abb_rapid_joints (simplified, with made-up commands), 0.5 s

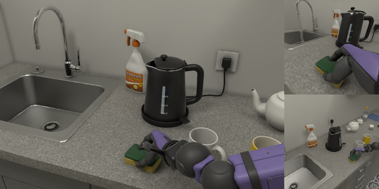R joints -14 7 69 54 -23 56, 521 -95 26, 62 -6 -79, 16 -97 20, 44, tips 17 13 123, 21 71 123, 4 74 123, -13 68 120, -27 68 107. Torso joints 493. Base. Camera 342 447 541, 27 -83 -48, -95 -31 0
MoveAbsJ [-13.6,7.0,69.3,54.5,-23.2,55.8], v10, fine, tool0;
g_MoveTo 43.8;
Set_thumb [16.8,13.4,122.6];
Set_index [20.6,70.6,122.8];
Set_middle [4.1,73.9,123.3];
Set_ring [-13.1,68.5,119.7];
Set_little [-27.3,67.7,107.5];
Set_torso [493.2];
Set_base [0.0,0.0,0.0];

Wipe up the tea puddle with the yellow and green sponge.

MoveAbsJ [-9.4,14.9,58.6,49.5,-20.8,57.4], v150, fine, tool0;
g_MoveTo 28.0;
Set_thumb [14.9,18.0,122.1];
Set_index [20.3,69.7,122.6];
Set_middle [4.3,70.6,122.5];
Set_ring [-12.8,65.4,119.1];
Set_little [-27.1,67.3,107.4];
